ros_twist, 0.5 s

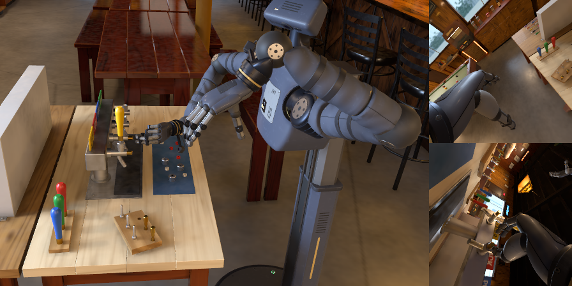R 529 -290 152, 100 -6 -4, 7 98 19, 31, tips 16 24 124, 24 70 126, 6 70 125, -10 41 65, -21 39 59. L 402 439 529, 0 0 -100, -100 0 0, 96, tips 15 12 123, 21 -106 124, 4 -106 125, -13 -107 122, -28 -104 102. Base. Camera 609 1285 969, -21 -86 -47, -98 20 6

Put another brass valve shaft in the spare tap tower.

right_twist: {linear: {x: -0.027, y: 0.166, z: -0.011}, angular: {x: 0.24, y: 0.59, z: -0.21}}
right_gripper: {position: 0.031}
right_thumb: {thumb_x: 0.000, thumb_y: 0.000, thumb_z: 0.000}
right_index: {index_x: 0.000, index_y: 0.000, index_z: 0.000}
right_middle: {middle_x: 0.000, middle_y: 0.000, middle_z: 0.000}
right_ring: {ring_x: 0.000, ring_y: -0.002, ring_z: 0.002}
right_little: {little_x: 0.000, little_y: 0.000, little_z: 0.000}
left_twist: {linear: {x: 0.000, y: 0.000, z: 0.000}, angular: {x: 0.00, y: 0.00, z: 0.00}}
left_gripper: {position: 0.096}
left_thumb: {thumb_x: 0.000, thumb_y: 0.000, thumb_z: 0.000}
left_index: {index_x: 0.000, index_y: 0.000, index_z: 0.000}
left_middle: {middle_x: 0.000, middle_y: 0.000, middle_z: 0.000}
left_ring: {ring_x: 0.000, ring_y: 0.000, ring_z: 0.000}
left_little: {little_x: 0.000, little_y: 0.000, little_z: 0.000}
cmd_vel: {linear: {x: 0.000, y: 0.000}, angular: {z: 0.000}}
